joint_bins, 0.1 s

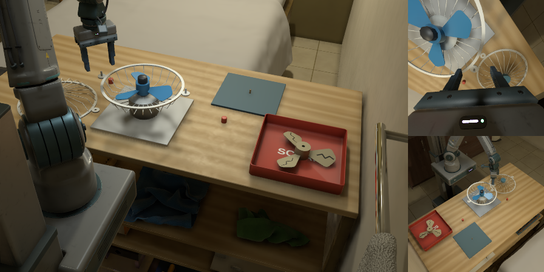R joints -44 22 -37 114 17 49 132, 491 105 169, 1 0 -100, -72 69 -1, 66. Torso joints 500. Base. Camera -529 -448 816, 76 17 -63, 24 -97 4

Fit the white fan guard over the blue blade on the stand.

124 132 135 125 127 127 121 154 128 128 128 128
